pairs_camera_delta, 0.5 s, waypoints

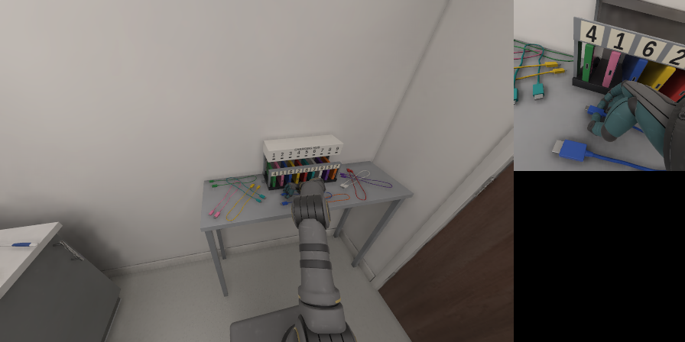R 143 128 908, -53 70 48, -3 -59 81, 2, tips 15 28 90, 15 50 91, 5 36 58. Base. Camera 1504, 0 -81 -59

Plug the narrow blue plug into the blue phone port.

position x=+6 y=-22 z=-16 grip=-2 thumb thumb_x=+1 thumb_y=+5 thumb_z=-2 index index_x=+1 index_y=-4 index_z=-2 middle middle_x=+0 middle_y=+1 middle_z=-4 | base forward=+0 left=+0 turn_left=+0.0
